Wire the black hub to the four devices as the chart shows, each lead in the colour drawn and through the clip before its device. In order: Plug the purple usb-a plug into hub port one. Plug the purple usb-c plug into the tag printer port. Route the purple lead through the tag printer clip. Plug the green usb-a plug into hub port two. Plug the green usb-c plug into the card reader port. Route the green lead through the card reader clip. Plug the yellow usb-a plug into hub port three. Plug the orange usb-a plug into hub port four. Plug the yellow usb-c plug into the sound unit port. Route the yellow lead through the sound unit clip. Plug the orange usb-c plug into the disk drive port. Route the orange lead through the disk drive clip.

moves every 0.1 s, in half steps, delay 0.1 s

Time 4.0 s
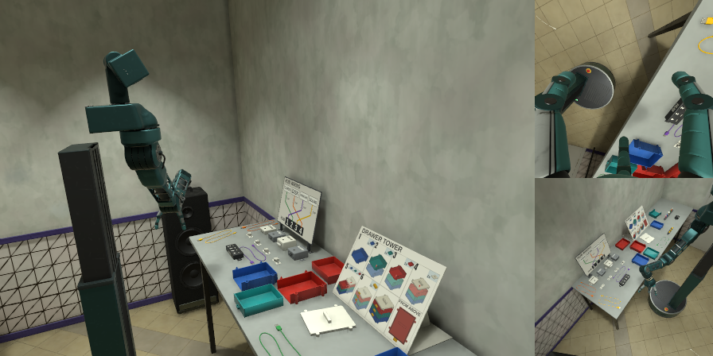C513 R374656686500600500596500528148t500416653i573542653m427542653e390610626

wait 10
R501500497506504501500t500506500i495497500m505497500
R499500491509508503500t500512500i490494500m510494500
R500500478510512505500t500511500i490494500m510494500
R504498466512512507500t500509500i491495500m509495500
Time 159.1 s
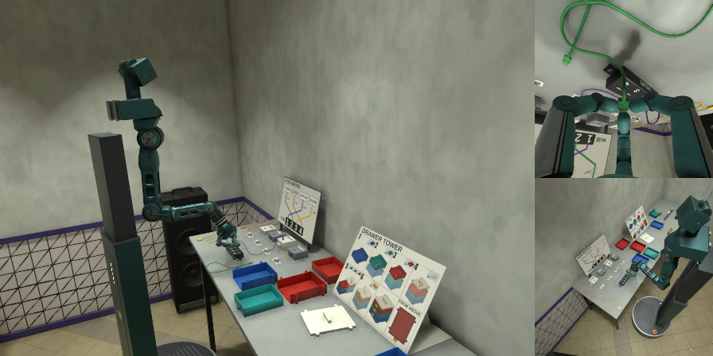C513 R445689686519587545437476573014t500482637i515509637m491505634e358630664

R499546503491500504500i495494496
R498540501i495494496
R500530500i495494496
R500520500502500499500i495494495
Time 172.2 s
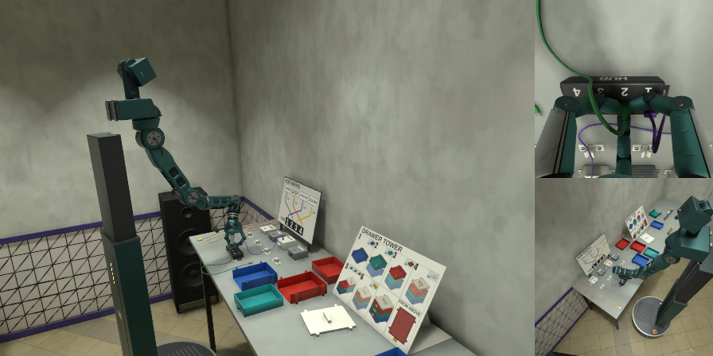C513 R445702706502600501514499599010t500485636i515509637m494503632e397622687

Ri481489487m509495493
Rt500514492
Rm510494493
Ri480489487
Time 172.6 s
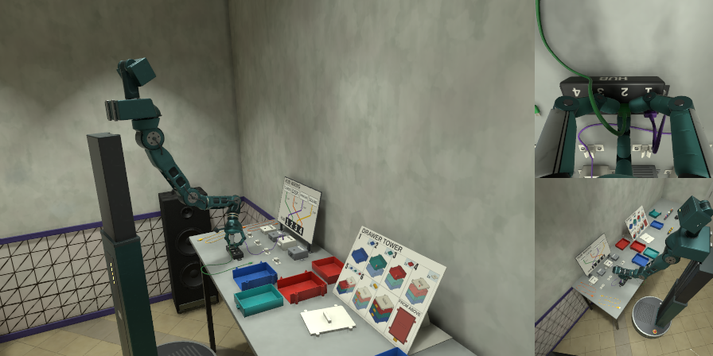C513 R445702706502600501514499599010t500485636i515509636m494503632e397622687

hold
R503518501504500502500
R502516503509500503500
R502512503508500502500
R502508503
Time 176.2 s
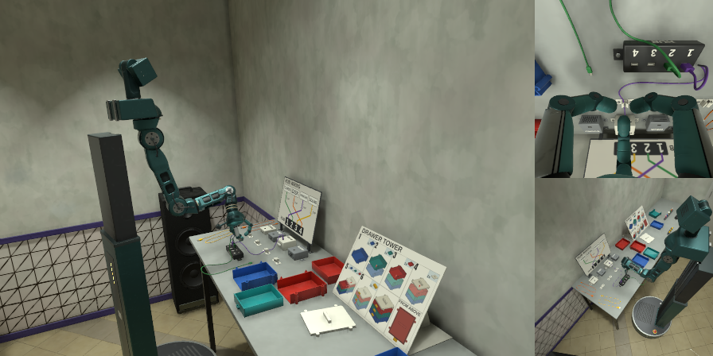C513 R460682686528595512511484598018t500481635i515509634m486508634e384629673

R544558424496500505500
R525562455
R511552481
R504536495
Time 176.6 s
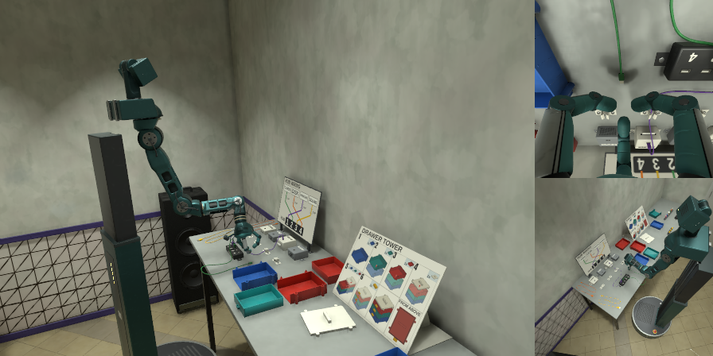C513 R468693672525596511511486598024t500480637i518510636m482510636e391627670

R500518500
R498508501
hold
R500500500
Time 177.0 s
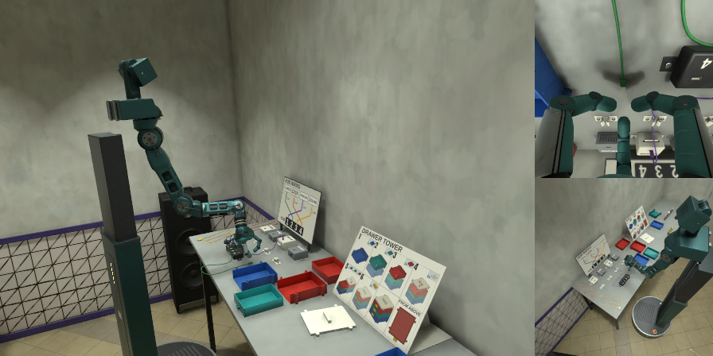C513 R468697672526596510511486598024t500480637i518510636m482510636e392627670

hold
hold
R500516500500496500500
R500530500500492500500
R499536498500492500500
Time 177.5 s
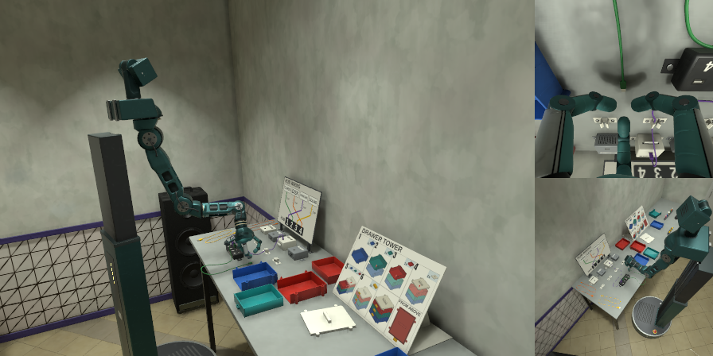C513 R468699672525596511509486599024t500480637i518510636m482510636e392627670

R499536498500492500500
R497532499
R497526499500498500500
R500518500
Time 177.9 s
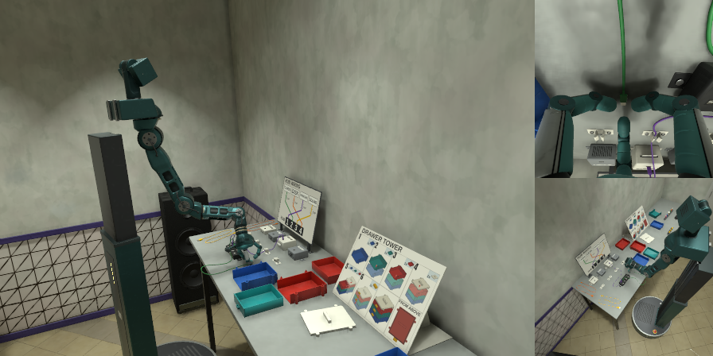C513 R468706672525596512505486599024t500480637i518510636m482510636e393626670

R502510499
R502506499
R500504500
hold
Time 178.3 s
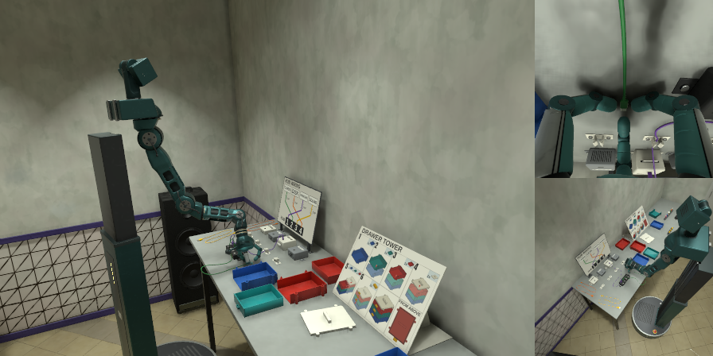C513 R468709672525596512505486599024t500480636i518510636m482510636e395626671

hold
Rt500505500i496498500m504498500
hold
Rt500505500
Rt500504500i496498500m504498500
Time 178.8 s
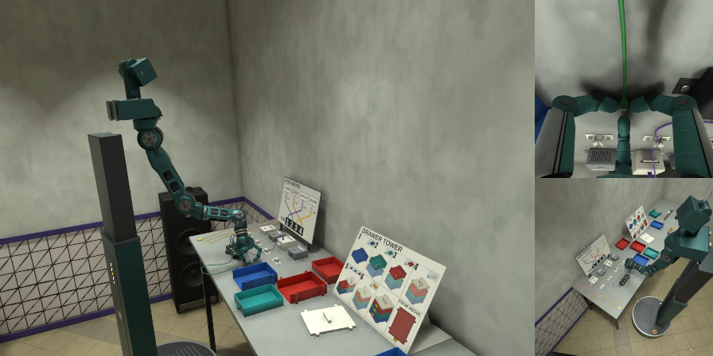C513 R468709672525596512505486599018t500484636i515509636m484509636e395626671

Rt500499500i499500500m501499500
Rt500500499i498499499m502499499
R500496500t500501498i497498498m502499498
R500488500t500502499m503499498
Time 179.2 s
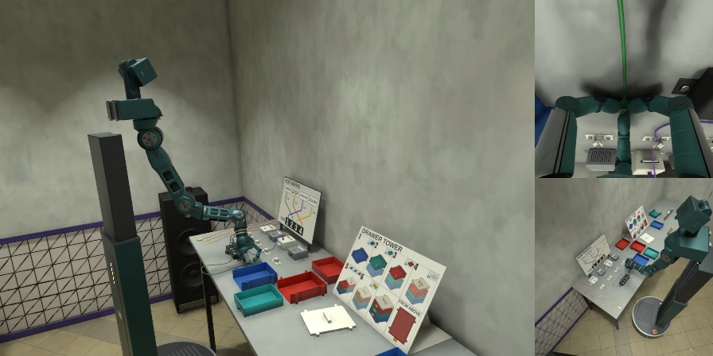C513 R468709672525596512505486599014t500485636i513508636m487507636e395626671

R500482500m502499499
R500478500
R500474500
R500468500
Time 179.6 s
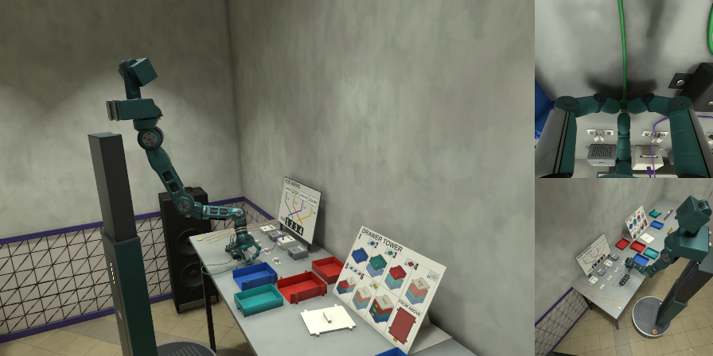C513 R468705672525596512505486599012t500485636i513508636m489506634e393626670

R500472500
R500486500
R500496500
hold
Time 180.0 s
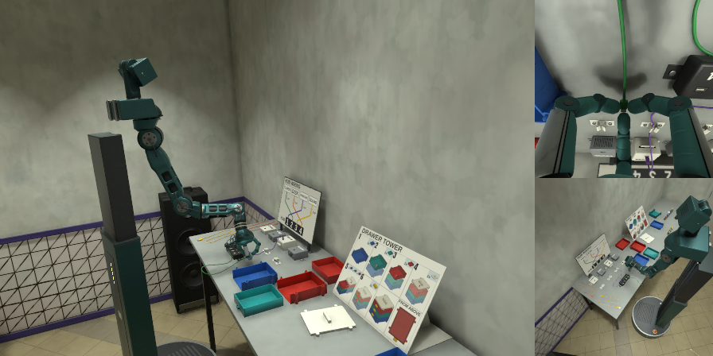C513 R468700672525596512505486599012t500485636i513508636m489506634e392627670

hold
R497488499t500504498i495497497m502499499
R493476500
R484464501501496497500m502499499
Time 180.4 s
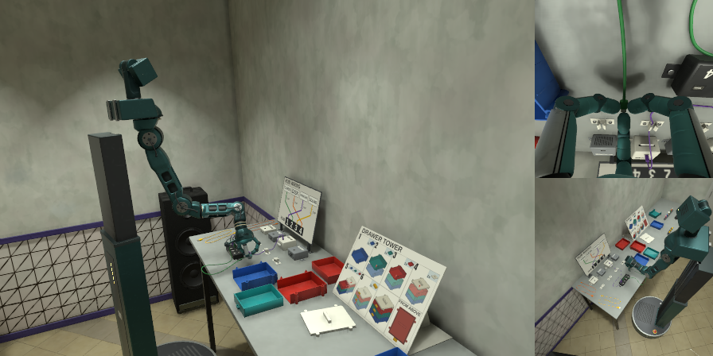C513 R468698672525596512505486599011t500485636i513508636m490506634e391627670

R472458504502494496500
R458454508503488498500i494496496m501499499
R442454514502482499500t500505497i493496496m502499499
R429456523502476499500i492496495m503498498
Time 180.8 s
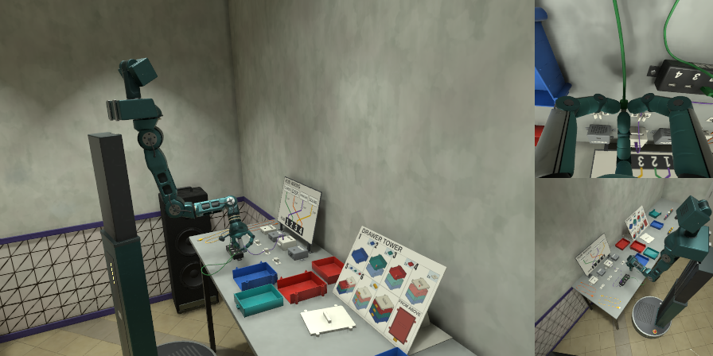C513 R462690673526596515499485599010t500485636i513508636m491505633e382629669

R419458534502470499500t500506496i491495494
R412466545500466500500t500507496
R408474553500462500500
R408482560502462499500t500506496i492495494
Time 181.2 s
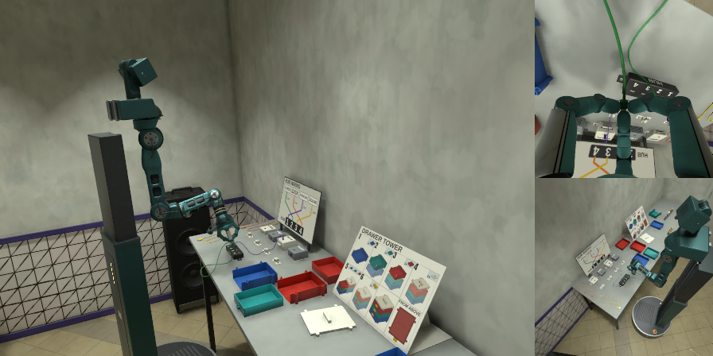C513 R442681681522595521475485596008t500485636i513507636m494503632e366631665

R412486567503462501500
R421490573501464502500i493496495m499500501
R433492580501470502500t500505496
R445498588501478502500m499501501
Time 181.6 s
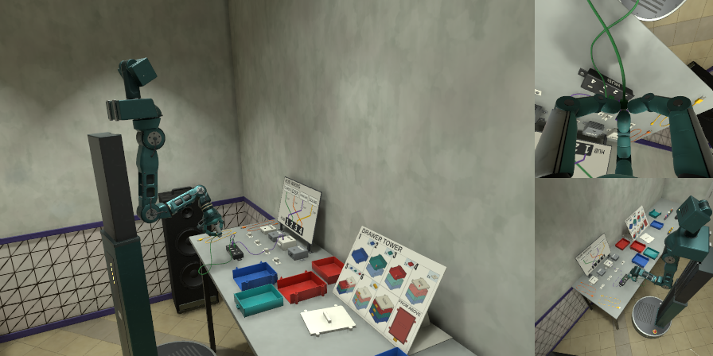C513 R424677696516595526450485586008t500486637i513507636m494503632e354630657

R457502595503486501500t500505497i494496496
R471504605504500499500
R483504609504514499500
R497502598504522499500
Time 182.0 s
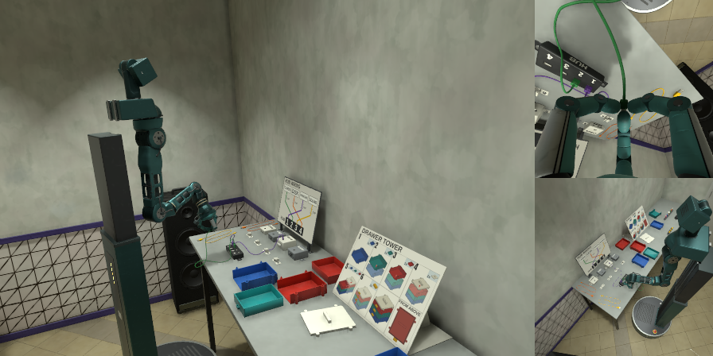C513 R415678717515595528446484583008t500486637i513507636m493504632e361630658

R505498578504524499500
R505496552504518499500
R501496528502510499500t500504497m499501501
R500498512
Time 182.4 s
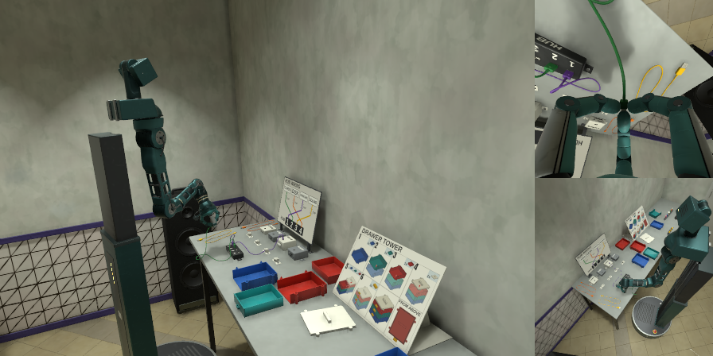C513 R416677731520594528458483589008t500486637i513507636m493504632e369630671

hold
R500500500501500502500
hold
hold
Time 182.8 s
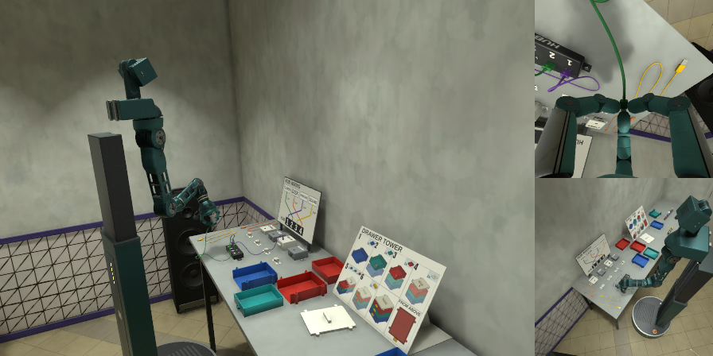C513 R416677732521594528459482590009t500486637i513507636m492504633e370630673

hold
Rm501500499
B502500500
B510500502
Rt500505496i493496495 B523500505
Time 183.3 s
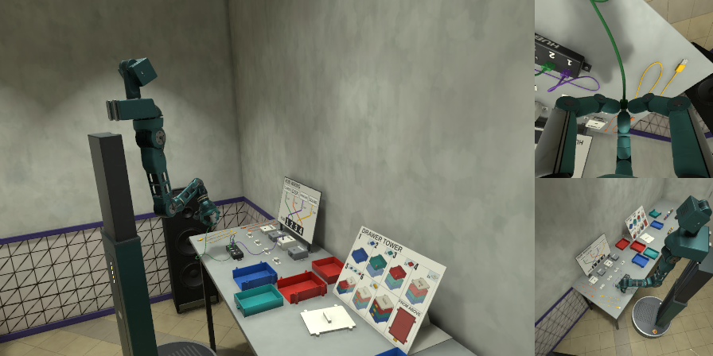C513 R416677732521594528459482590009t500486637i513507636m493504633e370630673

B537500509
R509504506 B548501512
Ri492496495 B557501514
Rt500506496m501499499 B561501513
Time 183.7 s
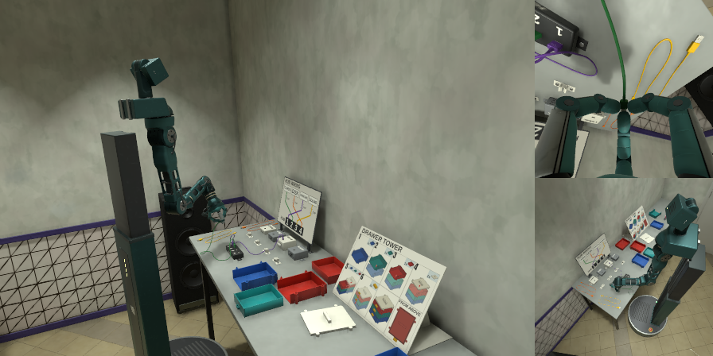C513 R427677745520594529456482588009t500486636i513507636m493504632e381630682

B560501513
B555501513
B548501511
B538500508
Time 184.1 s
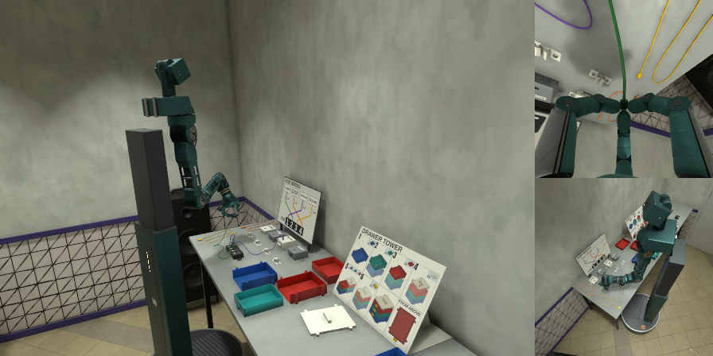C513 R444677764518594529453482587008t500486636i513507637m494504632e400630699

B524500504
B510500502
hold
Rt500505497i493496495m499500501
